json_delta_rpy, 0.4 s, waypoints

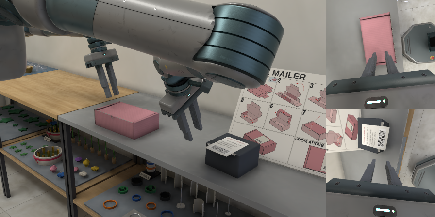R 468 -368 117, 47 5 -88, -88 7 -47, 36. L 535 74 126, 5 -33 -94, -100 -3 -4, 28. Base. Camera -244 -877 492, 71 62 -33, 66 -75 1

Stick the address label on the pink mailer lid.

{"right": {"position": {"x": -17.2, "y": -76.5, "z": 1.9}, "rotation": {"roll": -4.5, "pitch": -6.8, "yaw": -2.1}, "grip": 0.27}, "left": {"position": {"x": 26.0, "y": 4.4, "z": -3.4}, "rotation": {"roll": -4.4, "pitch": 2.3, "yaw": -0.6}}, "base": {"forward": 0.0, "left": 0.1, "turn_left": 0.0}}
